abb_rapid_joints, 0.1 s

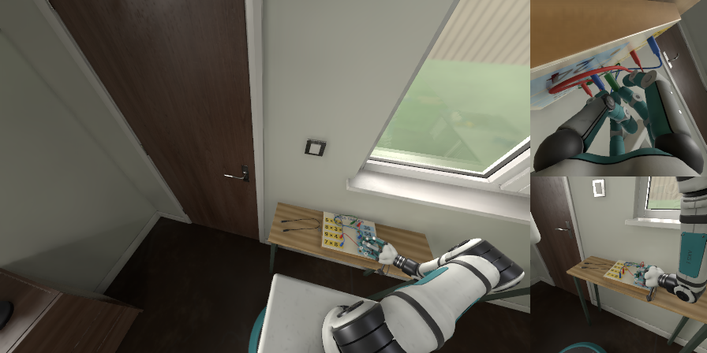R joints 51 83 80 69 76 -165, 517 -208 86, 54 77 -33, 17 29 94, 12, tips 0 28 100, 23 -7 147, 7 1 141, -7 0 141, -23 -8 147. Torso joints 871. Base. Camera 19 204 1017, 65 17 -74, 25 -97 0
MoveAbsJ [51.4,82.6,80.1,69.0,76.0,-164.8], vmax, fine, tool0;
g_MoveTo 12.1;
Set_thumb [0.0,27.6,99.8];
Set_index [22.7,-7.2,146.6];
Set_middle [7.5,0.7,140.7];
Set_ring [-7.1,0.0,140.5];
Set_little [-22.7,-7.6,146.8];
Set_torso [871.3];
Set_base [0.0,0.0,0.0];

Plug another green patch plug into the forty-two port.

MoveAbsJ [51.4,83.0,79.7,68.9,76.0,-164.8], vmax, fine, tool0;
g_MoveTo 14.0;
Set_thumb [0.0,27.5,99.0];
Set_index [23.0,-7.3,146.7];
Set_middle [-7.8,-2.1,132.2];
Set_ring [8.4,-2.6,132.1];
Set_little [-23.3,-7.1,147.0];
